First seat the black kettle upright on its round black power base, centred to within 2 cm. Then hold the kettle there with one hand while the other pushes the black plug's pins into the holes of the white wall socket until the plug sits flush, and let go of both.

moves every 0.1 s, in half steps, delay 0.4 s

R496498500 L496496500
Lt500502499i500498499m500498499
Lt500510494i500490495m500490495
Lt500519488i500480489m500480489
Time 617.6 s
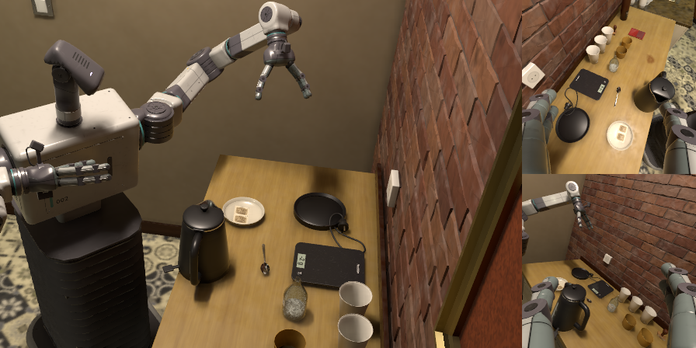C536 R416691514588507547545457422126t500425646i512574647m488574647e328772475 L526697622515573433403497475126t500575645i512426647m488426647e462718704

Lt500523483i500475484m500475484
Lt500518485i500480486m500480486
Lt500511490
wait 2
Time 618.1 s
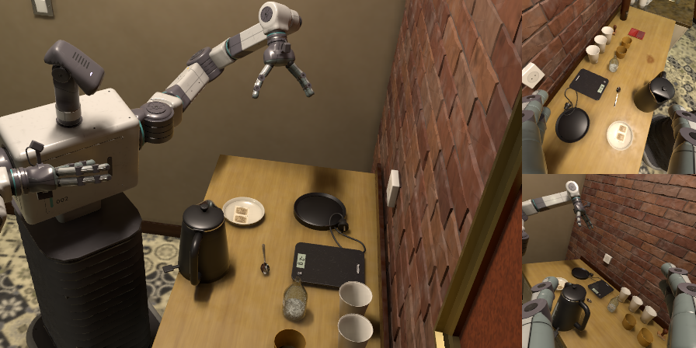C536 R416691514588507547545458422126t500425646i512574647m488574647e328772475 L526697622515573433403497475126t500587638i512413640m488413640e462718704

L498500502t500499500
L502516506500496498500t500494506i500507504m500507504
L510536510500492498500t500488510i500513508m500513508
L519560515500488498500t500488510i500513508m500513508
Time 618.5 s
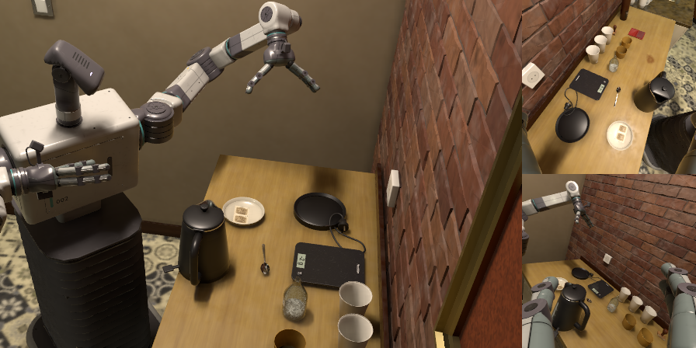C536 R416691514588507547545457422126t500425646i512574647m488574647e328772475 L526697622515573433403497475126t500602626i512398629m488398629e462718704

L527582519500486498500t500487510i500512508m500512508
L533604523500482496500t500488508i500510507m500510507
L537616527502478496500t500488508i500513508m500513508
L539622528502476496500t500488506i500513507m500513507
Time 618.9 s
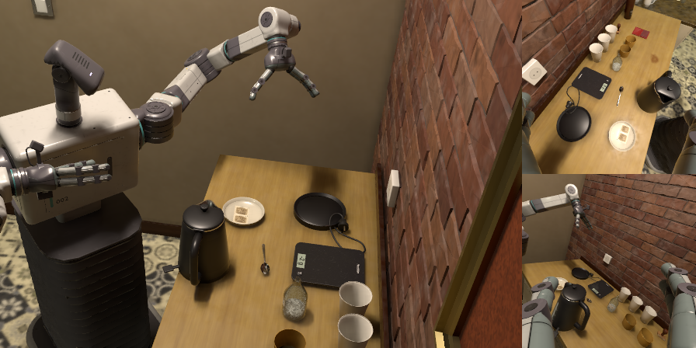C536 R416691514588507547545457422126t500425646i512574647m488574647e328772475 L528703623518573434404498472126t500595632i512406634m488406634e460719705

L539620526502478496500t500490504i500512505m500512505
L539620526502478494500t500492502i500511503m500511503
L539620526502478494500i500507501m500507501
L539620528500478496500t500497500e480528501
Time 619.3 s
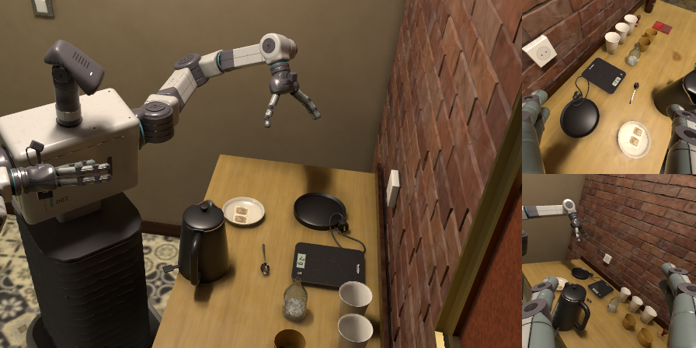C536 R416691514588507547545457422126t500425646i512574647m488574647e328772475 L536726628528573438409500459126t500580642i512419643m488419643e450726708

L539622526500476496500t500502500i500504501m500504501e490528498
L541622524502476496500t500484505i500516503m500516503e498524498
L541618520502480496500t500498501i500502501m500502501e508518498
L540608504500486496500t500486503i500509502m500509502e524520495
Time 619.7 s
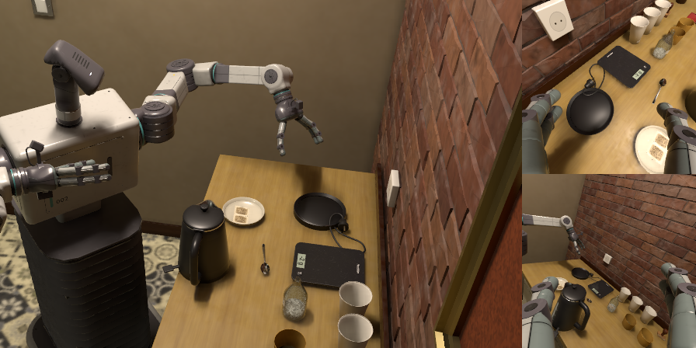C536 R416691514588507547545457422126t500425646i512574647m488574647e328772475 L545752634540572443416503445122t500571646i512432647m488432647e442732710

L538592489500490498500t500506497i500491498m500491498e540516492
L531570481e542510492
L521546481e536506493
L510520490502500498500
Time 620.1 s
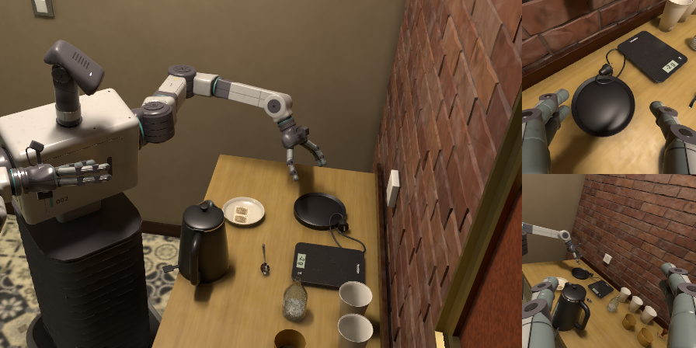C536 R416691514588507547545458422126t500425646i512574647m488574647e328772475 L555777638550571450426505433107t500564648i512440649m488440649e441737709

hold
hold
hold
hold
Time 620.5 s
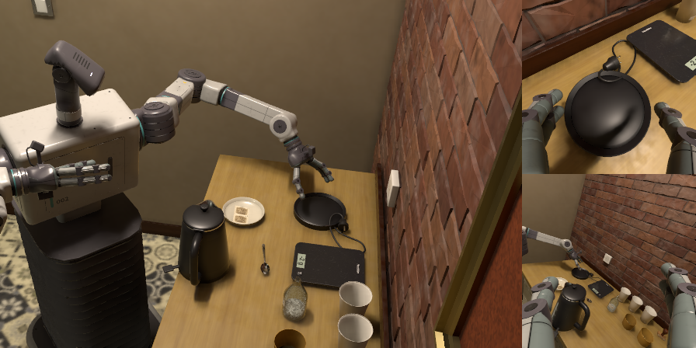C536 R416691514588507547545458422126t500425646i512574647m488574647e328772475 L561791635551571451428505431118t500568646i512433647m488433647e448740708

hold
L496494500
L496492500
hold
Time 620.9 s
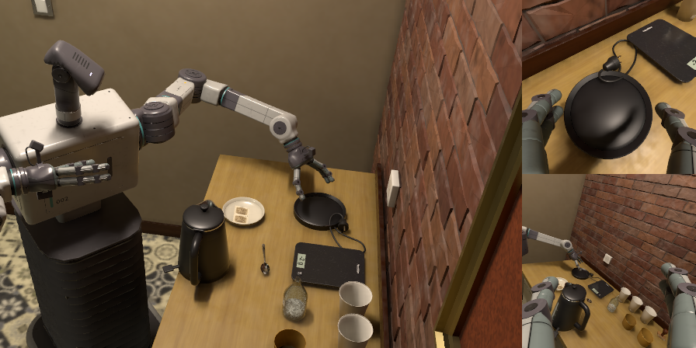C536 R416691514588507547545457422126t500425646i512574647m488574647e328772475 L561792635552571452428506431120t500569645i512432647m488432647e449740708

hold
hold
L506514494t500503500i500497500m500497500
L514532487
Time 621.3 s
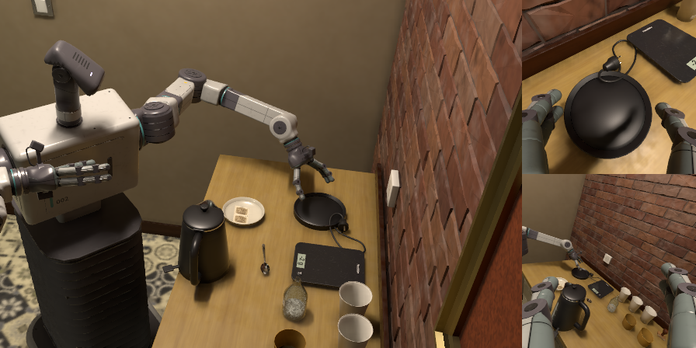C536 R416691514588507547545457422126t500425646i512574647m488574647e328772475 L561791635552571452428506431120t500569645i512432647m488432647e449740708

L521548483
L525552483e540518486
L518544487e528520489
L508536492
L500530498
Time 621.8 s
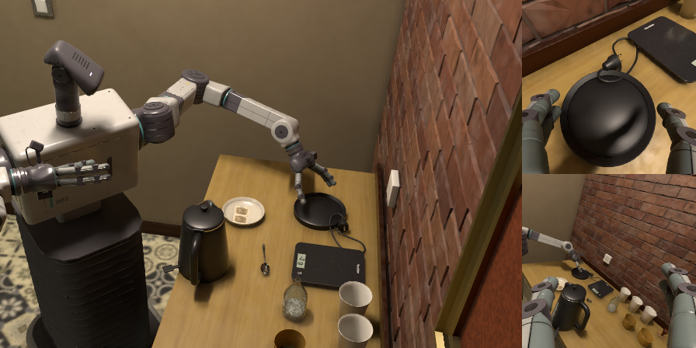C536 R416691514588507547545457422126t500425646i512574647m488574647e328772475 L563796633552571452428506431125t500572645i512429647m488429647e451740707

L498524500
L498514500
hold
hold
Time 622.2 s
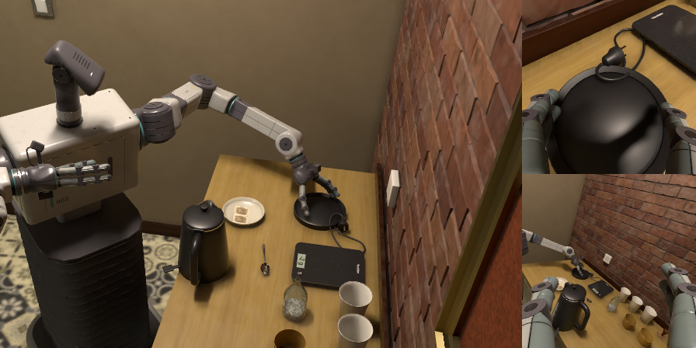C536 R416691514588507547545458422126t500425646i512574647m488574647e328772475 L567806630552571452428506431126t500572645i512429647m488429647e457744705

hold
L498500500t500503500i500497500m500497500
L498504500t500508497i500493497m500492497
L498504500t500509497i500494498m500491497
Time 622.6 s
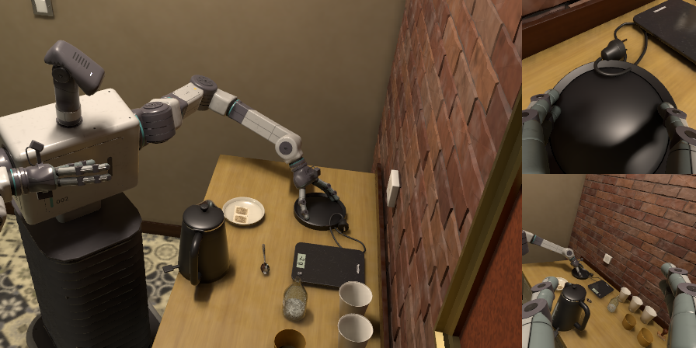C536 R416691514588507547545457422126t500425646i512574647m488574647e328772475 L567809630552571452428506431126t500572645i512429647m488429647e458745705

L494504498500498500500t500509496m500492496
L482502489500488500500t500506497i500498499m500494497
L465500477500478502500m500496498e506452506
L451498466500472500500t500503498m500499500e504460504
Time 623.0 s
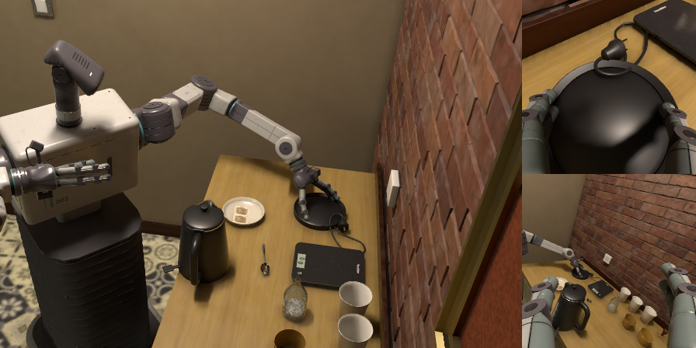C536 R416691514588507547545457422126t500425646i512574647m488574647e328772475 L567809630552571452428506431126t500575645i512425646m488425646e458745705

L446498462500468500500m500503502e494496502
L451496464500464500500t500498501m500506503e492526498
L451498464500458500500t500497502m500508503e496544494
Re502500500 L448498462500452500500m500508503e504558488
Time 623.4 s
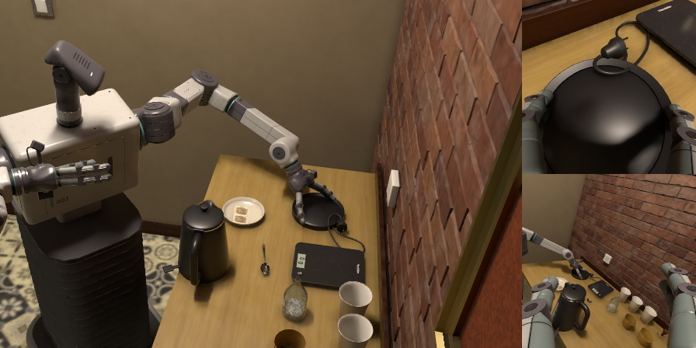C536 R416691514588507547545457422126t500425646i512574647m488574647e328772475 L563810627556571457435505424126t500582642i512422644m488416641e458740705

L448498462500448502500t500498501e521560479
L450498462498450502500m500507503e547538472
L457496466498456500500m500507503e567504473
L467498477500466500500m500507503e569486475
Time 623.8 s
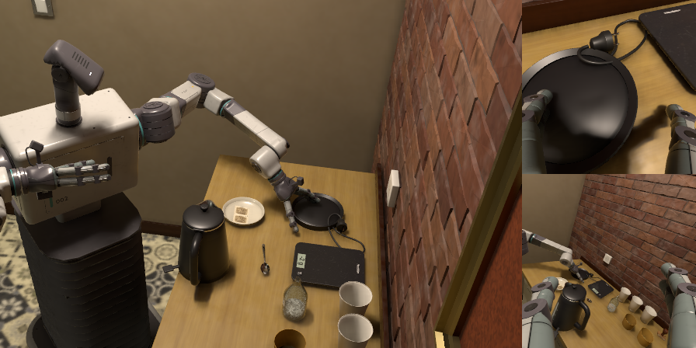C536 R416691514588507547545457422126t500425646i512574647m488574647e328772475 L552810620566571474458506410126t500581642i512422644m488418642e456743705

L480498489500480500500m500506503e545488482
Lm500500501
Lm500499500
Lm500498499
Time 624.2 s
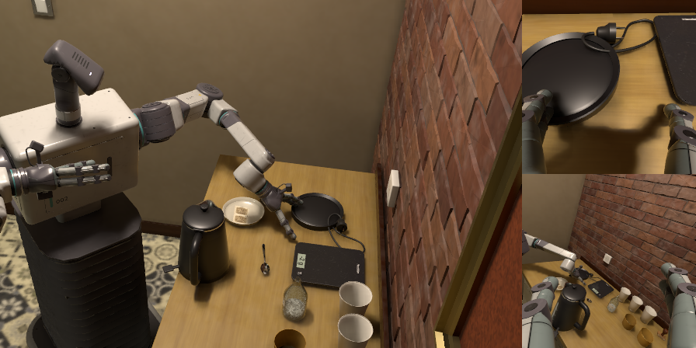C536 R416691514588507547545458422126t500425646i512574647m488574647e328772475 L544810613571570496489506401126t500579643i512422644m488423644e463750701

L498492500t500495502i500502501m500503501
L500476500t500490502i500507502m500509501e508484502
L504460504498498502500t500486502i500510502m500511501e510472504
L529456521498490506500t500489501i500510502m500511501e512478502
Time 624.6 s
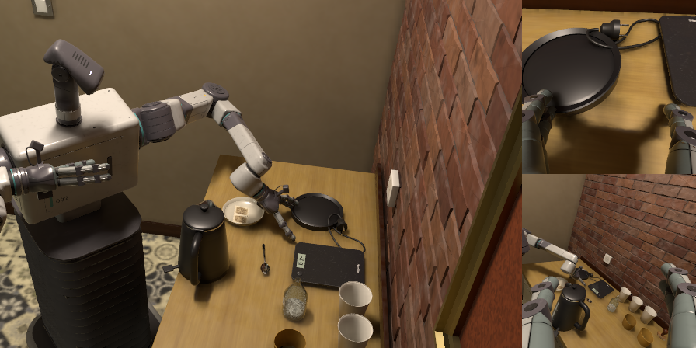C536 R416691514588507547545457422126t500425646i512574647m488574647e328772475 L542810612571570500494506400126t500579643i512422644m488424646e468749699

L558462538498482512500t500490500i500511501m500512500e516496493
L578474551497476514500t500493500i500513500m500511500e524498489
L586482559497474516500t500494500i500512500m500504500e531498483
L588488561497472516500t500495500i500505500m500504500e539494478
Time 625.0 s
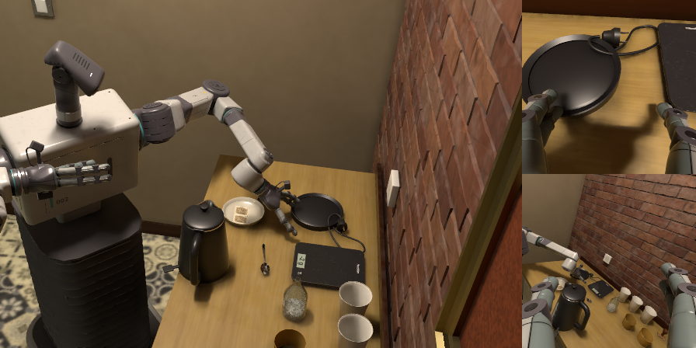C536 R416691514588507547545458422126t500425646i512574647m488574647e328772474 L543805613570571501495505400119t500568645i512430646m488433647e469746700

L590486559497472516500t500499500m500501500e545492474
L588488559497472516500t500492502i500510501m500513500e549490470
L586490559497474516500t500502500i500503500m500502500e553482466
L578506553499476514500t500498500i500501500m500501500e551478466
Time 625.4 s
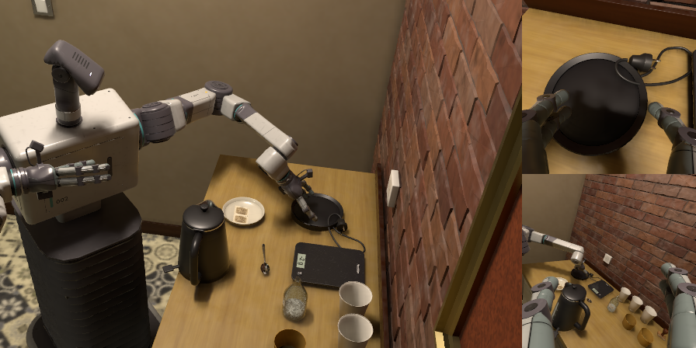C536 R416691514588507547545458422126t500425646i512574647m488574647e328772475 L560801624561579510512504401099t500559646i512443647m488443647e473745698

L566524547498478512500m500496500e549478464
L547538534498484508500m500497500e537486471
L523542517e523488481
L508536506500498500500e516490487
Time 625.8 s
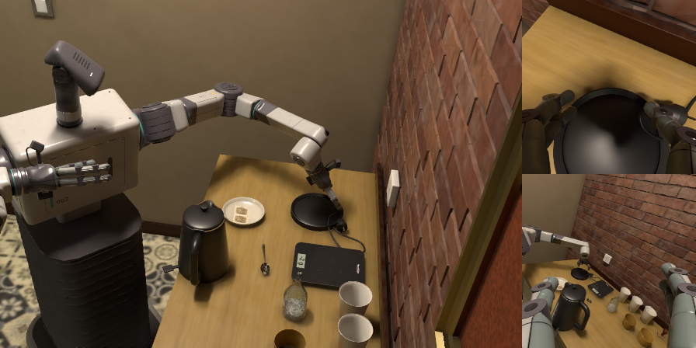C536 R416691514588507547545458422126t500425646i512574647m488574647e328772475 L578800636548586519531504405090t500556646i512448647m488450647e482743692

L496528502500498500500e510494492
L480514495500494500500e502500498
L464500489500488498500e494506504
L451496488500480498500
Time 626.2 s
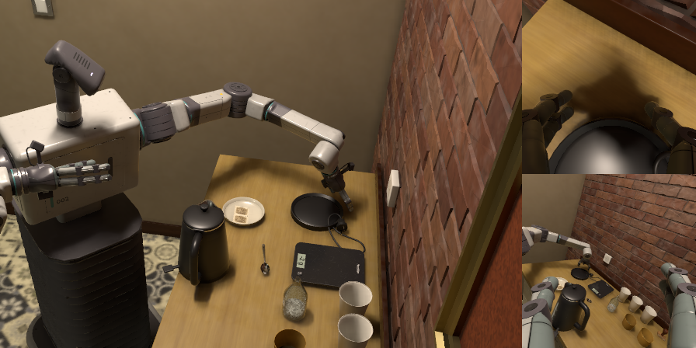C536 R416691514588507547545458422126t500425646i512574647m488574647e328772475 L587808642541588523539505408092t500555646i512446647m488446647e489740686

L448496490500472500500
L446496492500466500500
L446496490500466500500
L444496490500466500500
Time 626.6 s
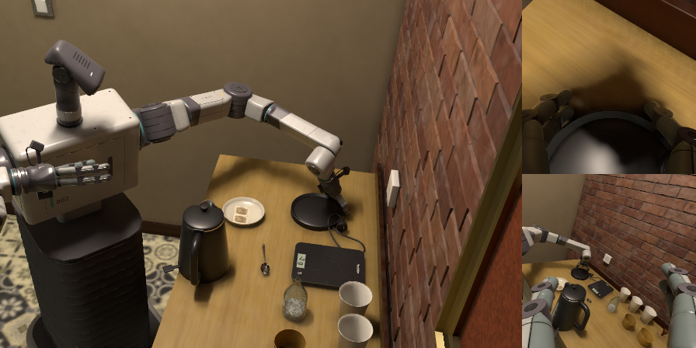C536 R416691514588507547545457422126t500425646i512574647m488574647e328772475 L583811640540588525545505411092t500555646i512446647m488446647e489740686

L444496490500468502500
L445496488500468502500e506504494
L445496488500470500500m500501500e508502492
L445496486500470500500e510488494
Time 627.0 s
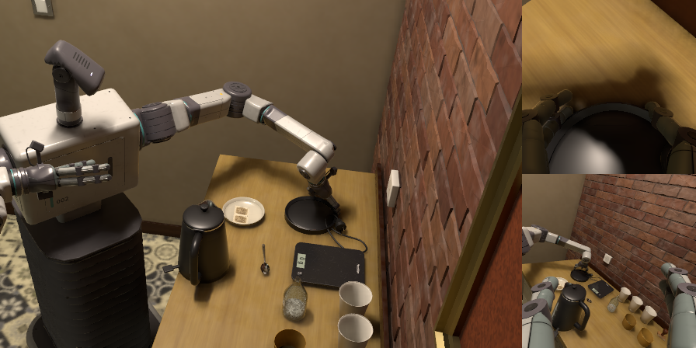C536 R416691514588507547545458422126t500425646i512574647m488574647e328772475 L572811639533588533564505423093t500555646i512446647m488446647e489740687

L447496488500472500500t500499499m500501499e514482489
L451496488500474500500
L460496490500478502500
L476496495500488502500
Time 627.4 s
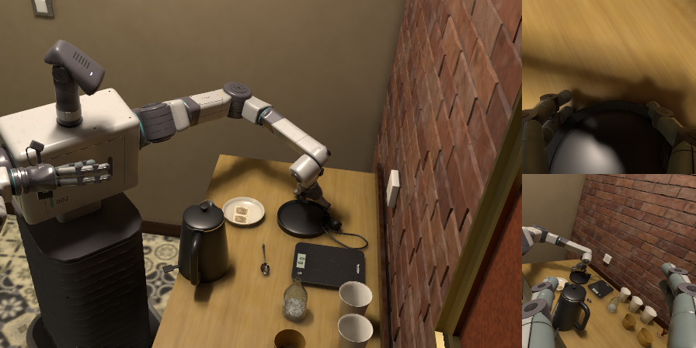C536 R416691514588507547545457422126t500425646i512574647m488574647e328772475 L560811637525588540580505440093t500556646i512446647m488446647e489740687

Lt500498500m500500501
hold
L498496500500500500500
hold
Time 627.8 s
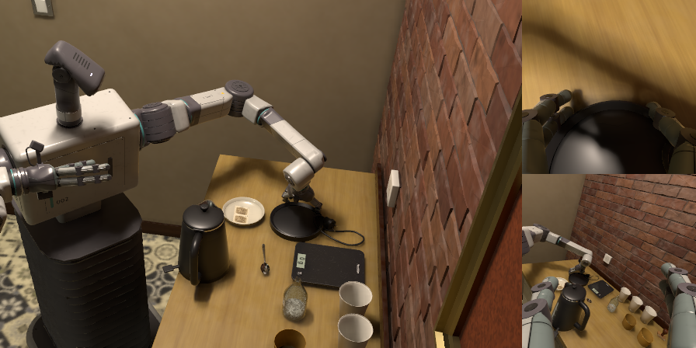C536 R416691514588507547545457422126t500425646i512574647m488574647e328772475 L552811634517588544589505454093t500556645i512446647m488446646e490738686

L496496498t500496501i500503500m500503500
L492496494t500491501i500508500m500509500
L488496492i500511500m500511500
L490496494t500501500i500511500m500499500
L494492498i500511500
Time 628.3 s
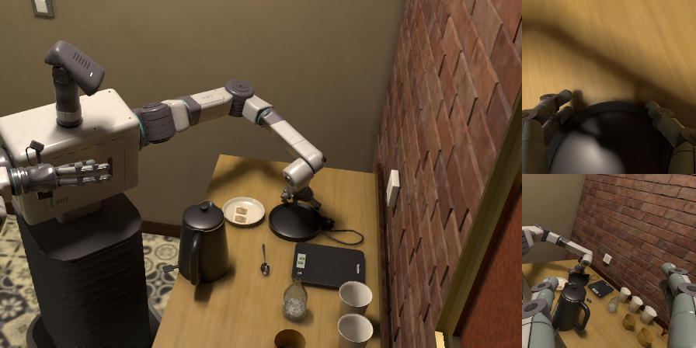C536 R416691514588507547545457422126t500425646i512574647m488574647e328772475 L551811634517588544589506455092t500555645i512446647m488446647e491738685

L498474502i500512500m500496500
L500456506500502498500t500489500i500506499m500511500
L502444506500514496500t500467496i500518496m500528497
L502444506500528496500t500496500i500502500m500501500
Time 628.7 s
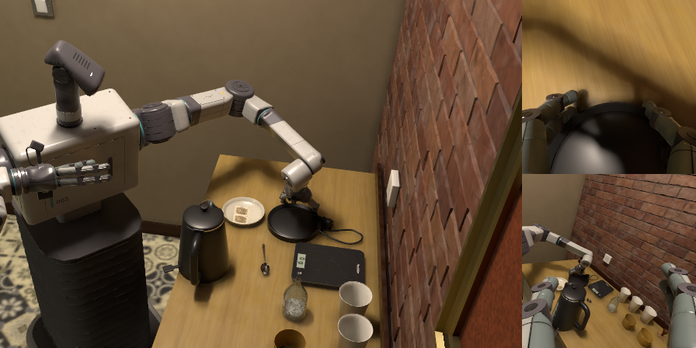C536 R416691514588507547545457422126t500425646i512574647m488574647e328772475 L550811633517588544589505455081t500551646i512455647m488450647e491737685

L504458500500542492500t500501500i500500501m500498500
L506474494500552490500t500504501m500496501e463512527
L506482492500556490500t500495500m500505500e457516530
L508484492500558490500t500495500m500510500e453512532
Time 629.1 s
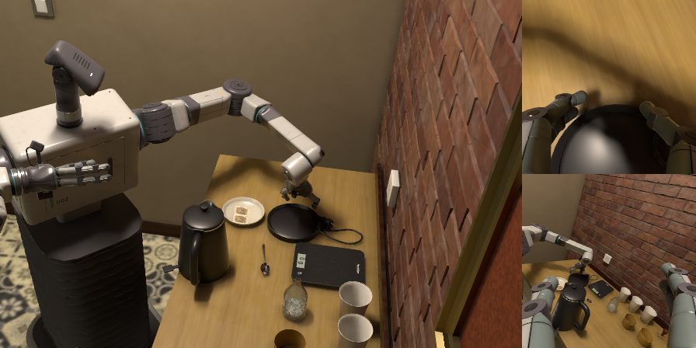C536 R416691514588507547545458422126t500425646i512574647m488574647e328772475 L550804634520588543587504452063t500542646i512467646m488457647e488738688

L506484494500558488500t500495500m500505500e447510532
L506484494500556490500m500505500e447510532
L508482494500558490500t500485497i500511498m500510498e445512528
L508482494498558490500t500471491i500522494m500522495
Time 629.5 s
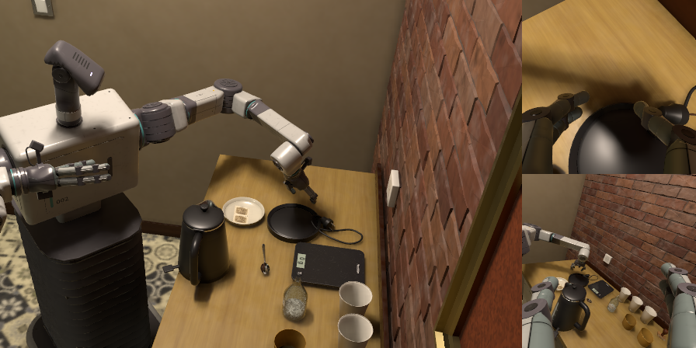C536 R416691514588507547545457422126t500425646i512574647m488574647e328772475 L552798633538587533566500425059t500539646i512468647m488459647e480740694

L506486494498558490500t500502500i500498500m500501500
L508484494498558488500m500494501e447504520
L510484494500558488500e455504516
L510484496500558488500e462502511
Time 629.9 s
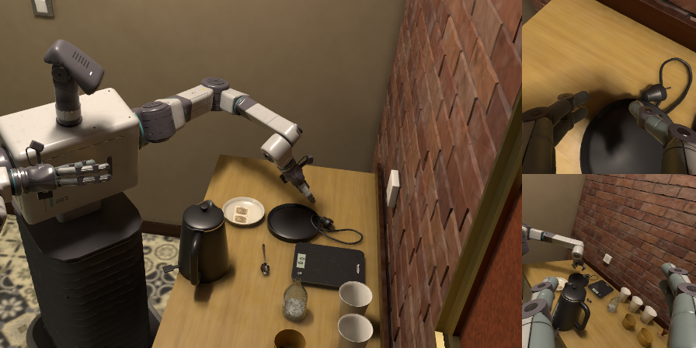C536 R416691514588507547545457422126t500425646i512574647m488574647e328772475 L555795631554583513529496404048t500533645i512469647m488466647e469743700

L510488494498558490500e470500509
L510496494498558490500e480504505
L510504494500558488500e488512500
L510510496500556488500e496522496
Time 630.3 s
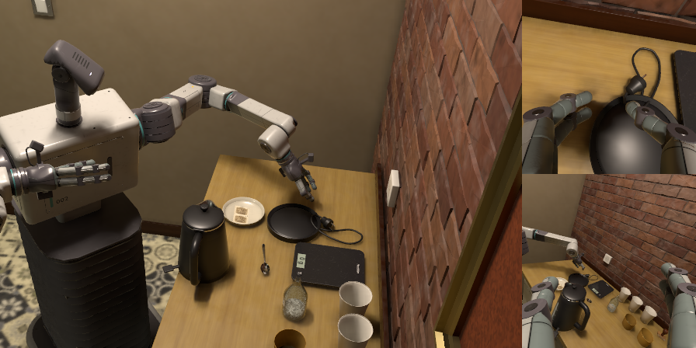C536 R416691514588507547545458422126t500425646i512574647m488574647e328772475 L557793629560579488488494401046t500532645i512469646m488469646e458743705

L510514496500552490500e504532492
L508510494498546490500
L504508494500538492500
L502504496500526496500
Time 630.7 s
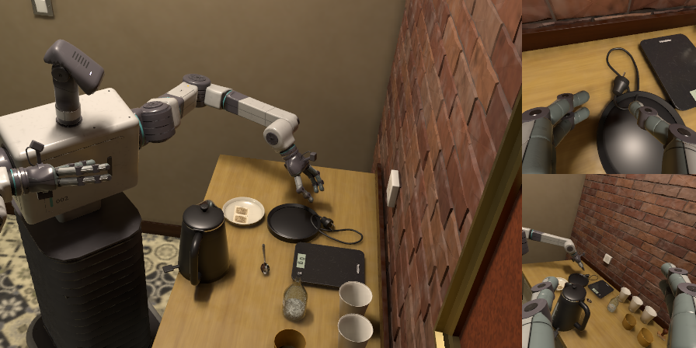C536 R416691514588507547545457422126t500425646i512574647m488574647e328772475 L559792627555575463449496414050t500534645i512467647m488467646e453744706

L500500498500514498500
hold
hold
hold
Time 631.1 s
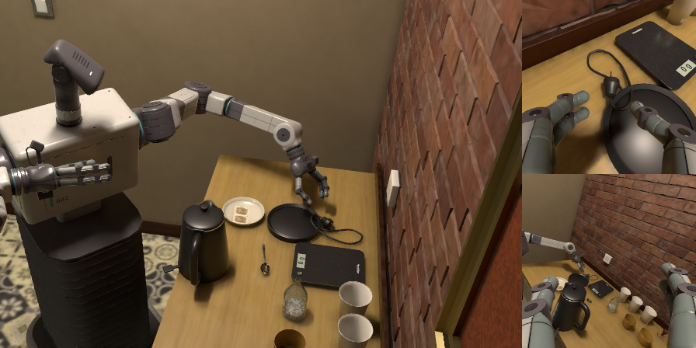C536 R416691514588507547545458422126t500425646i512574647m488574647e328772475 L561795625545571446424499435050t500534645i512467647m488467646e454750704

hold
L504500496500498506500t500498500i500502500m500502500
L510502492500498512500t500492499i500507499m500506499
L515506485499498520500t500498500i500502500m500502500
L519510481499496528500t500490498i500508499m500507499
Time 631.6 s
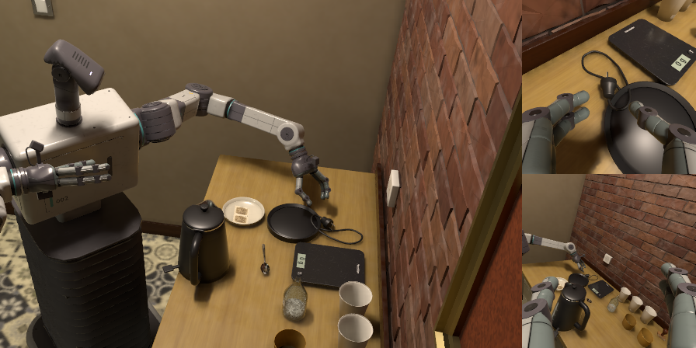C536 R416691514588507547545457422126t500425646i512574647m488574647e328772475 L562795625542571443420500440050t500534645i512467647m488467646e455751704

L525514477499496532500t500502501i500498501m500498501e573482473
L525514479499496530500m500498501e571486469
L521514479499498524500e559486472
L515518479499498518500i500498500e549488474
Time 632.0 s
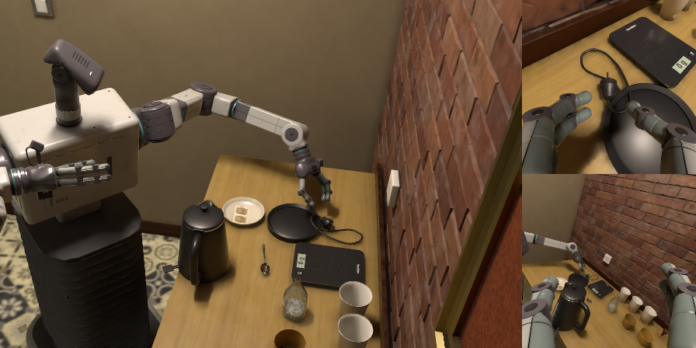C536 R416691514588507547545457422126t500425646i512574647m488574647e328772475 L564797623537574444421493439042t500530645i512471646m488471646e460749703

L509524480500498510500e535498479
L505528480t500501500e527498483
L503530480500500500500
L503524482
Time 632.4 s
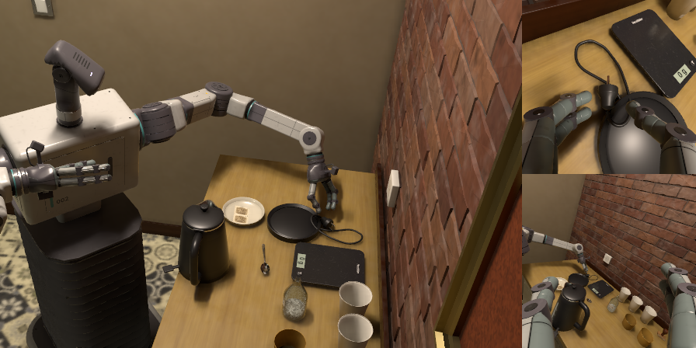C536 R416691514588507547545458422126t500425646i512574647m488574647e328772475 L569801618522580444426476437044t500531646i512470647m488470647e474746697

L502514490
hold
hold
hold
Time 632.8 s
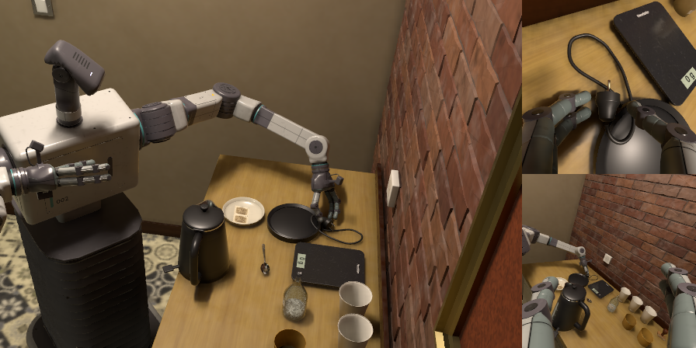C536 R416691514588507547545457422126t500425646i512574647m488574647e328772475 L571807614518581444427472437046t500532646i512469647m488469647e479745693

hold
L494496502t500497500i500503500m500503500
L492494504t500491500i500509500m500509500
Lt500488500i500512500m500512500
L496494502t500494499i500505499m500504499
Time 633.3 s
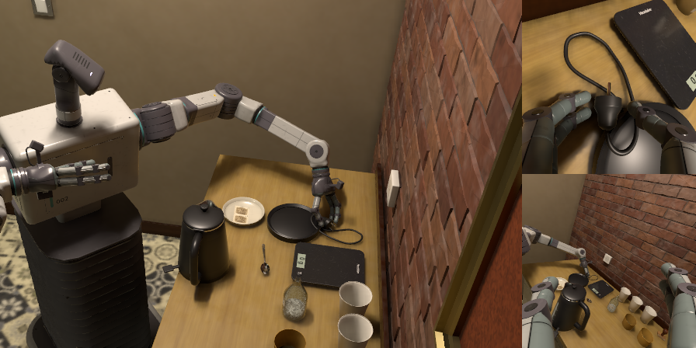C536 R416691514588507547545457422126t500425646i512574647m488574647e328772475 L571809613518581444427472437046t500532646i512469647m488469647e480745693

Lt500481493i500515495m500515495
Lt500467482i500527488m500525489
Lt500459474i500535483m500531485
Lt500461476
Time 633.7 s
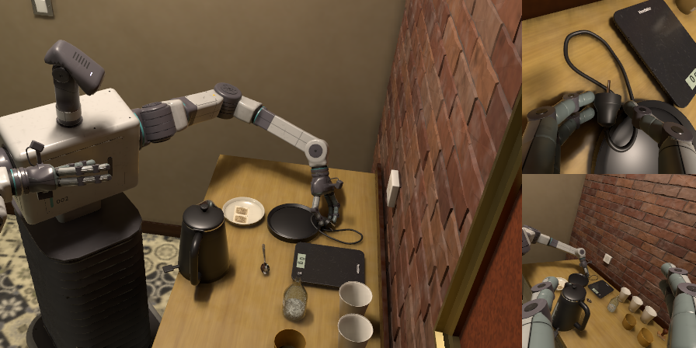C536 R416691514588507547545457422126t500425646i512574647m488574647e328772475 L570809613518581444427472437032t500525646i512476647m488476647e480745693

Lt500467482i500533486m500526489
Lt500473486i500529488m500522491
Lt500474488i500527489m500520492
L498494500
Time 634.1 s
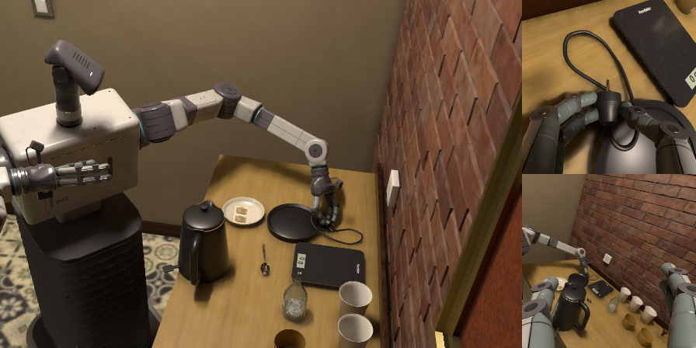C536 R416691514588507547545457422126t500425646i512574647m488574647e328772475 L570809613518581444427472437022t500519643i512477646m488482645e479745693

L502478502500502500500
L508462506500506500500
L523460515500516500500
L537468523500526500500
